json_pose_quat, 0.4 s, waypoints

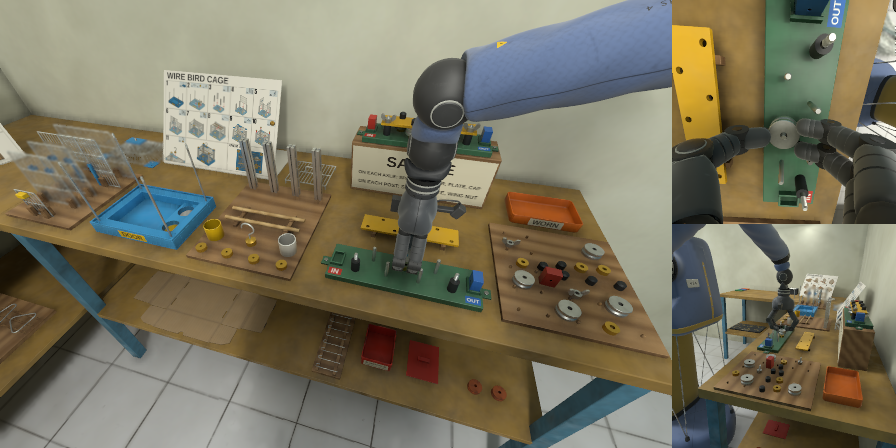R 612 44 43, 0 0 -100, -100 -9 0, 28, tips 0 -27 159, 15 23 160, -15 24 160. Camera 134 27 544, 70 27 -67, 36 -93 0
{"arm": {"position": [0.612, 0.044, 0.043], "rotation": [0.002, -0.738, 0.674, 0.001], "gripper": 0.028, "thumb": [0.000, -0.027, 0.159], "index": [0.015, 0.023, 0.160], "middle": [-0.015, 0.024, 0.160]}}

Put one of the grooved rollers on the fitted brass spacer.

{"arm": {"position": [0.613, 0.044, 0.033], "gripper": 0.013, "thumb": [0.000, -0.014, 0.153], "index": [0.015, 0.012, 0.155], "middle": [-0.015, 0.013, 0.155]}}
